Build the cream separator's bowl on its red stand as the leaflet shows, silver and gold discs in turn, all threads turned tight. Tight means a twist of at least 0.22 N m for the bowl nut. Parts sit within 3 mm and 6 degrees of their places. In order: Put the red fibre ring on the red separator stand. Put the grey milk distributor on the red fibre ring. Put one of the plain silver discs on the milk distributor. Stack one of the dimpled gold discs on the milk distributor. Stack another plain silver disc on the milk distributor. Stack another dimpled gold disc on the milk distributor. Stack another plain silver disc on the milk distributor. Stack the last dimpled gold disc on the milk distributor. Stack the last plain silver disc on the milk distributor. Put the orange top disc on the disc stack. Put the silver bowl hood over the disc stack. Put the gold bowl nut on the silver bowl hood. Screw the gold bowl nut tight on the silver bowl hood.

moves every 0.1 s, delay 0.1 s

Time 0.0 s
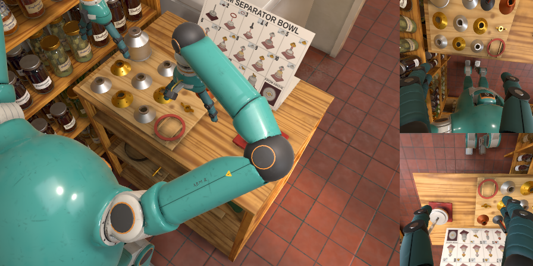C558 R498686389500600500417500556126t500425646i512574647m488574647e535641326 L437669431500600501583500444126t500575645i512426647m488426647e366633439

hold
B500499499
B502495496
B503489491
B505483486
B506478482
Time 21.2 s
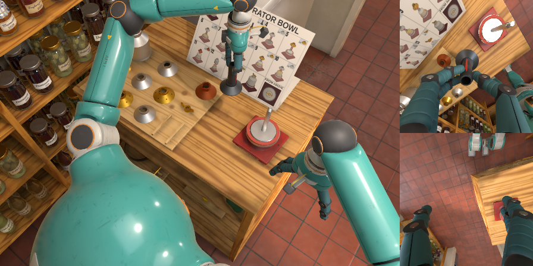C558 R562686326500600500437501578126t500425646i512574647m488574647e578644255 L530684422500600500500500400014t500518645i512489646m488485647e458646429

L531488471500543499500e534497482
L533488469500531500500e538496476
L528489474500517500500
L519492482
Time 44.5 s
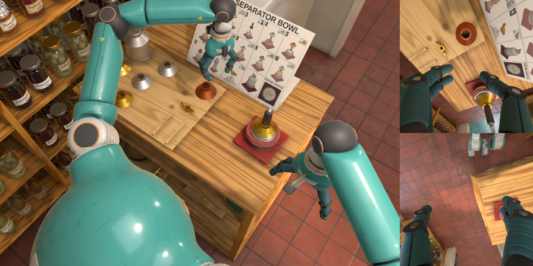C558 R562686326500600500437500578126t500425646i512574647m488574647e578644255 L516706439499600496596502529050t500534645i512467647m488467647e444656437

L455513545501530499500
L455513545501530499500
L455514544501530499500
L456516544502530499500
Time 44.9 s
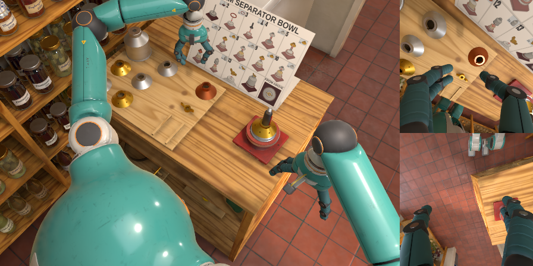C558 R562686326500600500437500578126t500425646i512574647m488574647e578644255 L496712458500600498599500485050t500534645i512467647m488467647e427661438

L458522542502530499500
L460529540501528500500
L467537532501522500500
L476541524501514500500
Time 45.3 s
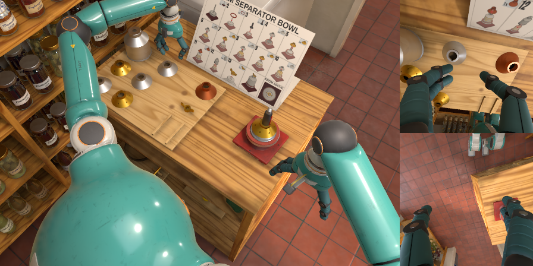C558 R562686326500600500437500578126t500425646i512574647m488574647e578644255 L478723476500600499585499447050t500534645i512467647m488467647e415666437

L485535514501507500500e496504500
L492526507
L498514502
L500506501
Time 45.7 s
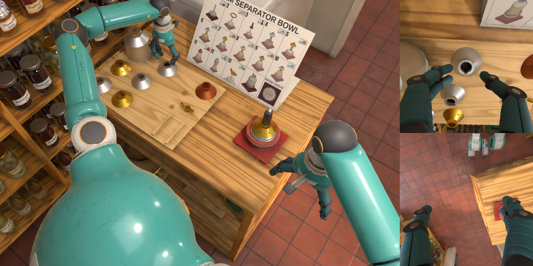C558 R562686326500600500437500578126t500425646i512574647m488574647e578644255 L472736481500600500579500439050t500534645i512467647m488467647e412668437

L500501500
L500500500
hold
hold
L501508500t500495500i500505500m500505500
